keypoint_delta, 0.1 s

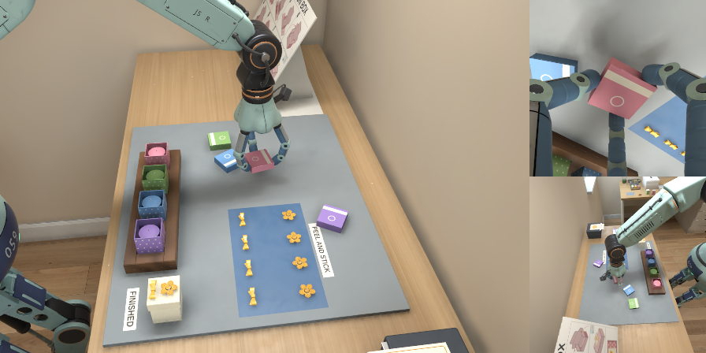R -9 610 759, 1 100 0, 35 -1 -94, 49, tips 0 -27 146, 31 17 147, -30 16 147. Base. Camera 673, 1 66 75, 100 -1 0

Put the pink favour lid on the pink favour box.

R470489502486500474512500525t500503499i491497498m509496498 B500500500
